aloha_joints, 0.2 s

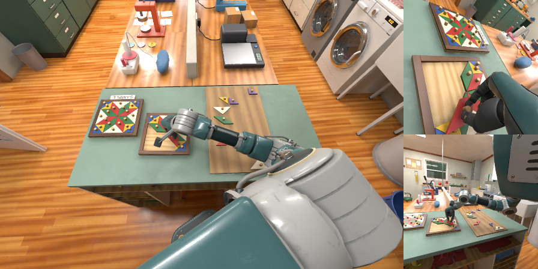R joints 13 35 -36 114 17 -71 33, 478 -113 68, -1 -1 -100, 98 20 -1, 1, tips 15 34 125, 16 57 126, 7 44 68, -10 41 60, -21 40 55. Torso joints 851. Base. Head -32 60. Camera 109 -38 695, 42 -26 -87, -52 -85 0
[0.225, 0.616, -0.623, 1.998, 0.291, -1.232, 0.578, 0.02, 0.015, 0.034, 0.125, 0.016, 0.057, 0.126, 0.007, 0.044, 0.068, -0.010, 0.041, 0.060, -0.021, 0.040, 0.055, 0.851, 0.000, 0.000, 0.000, -0.551, 1.052]

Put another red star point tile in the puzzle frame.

[0.252, 0.606, -0.648, 1.968, 0.331, -1.189, 0.518, 0.00, 0.016, 0.038, 0.123, 0.017, 0.052, 0.125, 0.007, 0.044, 0.069, -0.010, 0.041, 0.061, -0.021, 0.040, 0.054, 0.851, 0.000, 0.000, 0.000, -0.551, 1.052]
